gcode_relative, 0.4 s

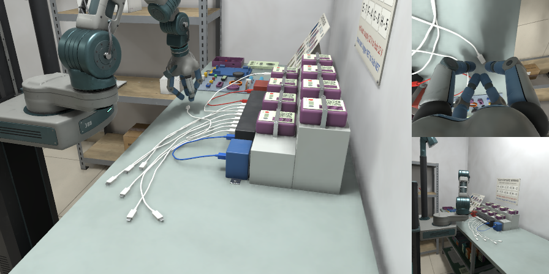R 340 358 860, 5 27 -96, -58 79 19, 18, tips 0 -26 157, 26 0 157, 0 11 158, -11 0 158. Base. Camera 743 -795 1276, -26 86 -44, 96 28 -1

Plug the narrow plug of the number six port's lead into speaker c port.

G91 G1 X-2.3 Y0.2 Z-5.2 A-4.5 B0.9 C14.1 S15.3
